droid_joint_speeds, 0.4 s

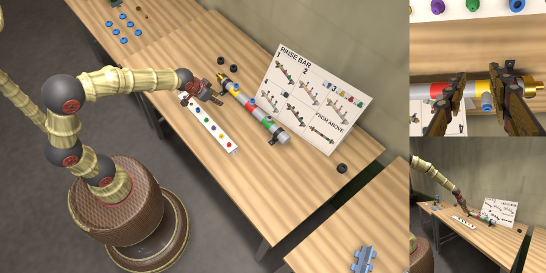R joints 0 -9 26 109 -1 24 2, 602 1 117, 50 -1 -87, 1 100 0, 36. Torso joints 56. Base. Camera 163 -658 1208, 23 43 -87, 81 -58 -7

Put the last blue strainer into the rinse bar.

[-0.21, -0.22, 0.15, 0.36, 0.01, -0.29, 0.00, 0.73, 0.000, 0.000, 0.000, 0.000]
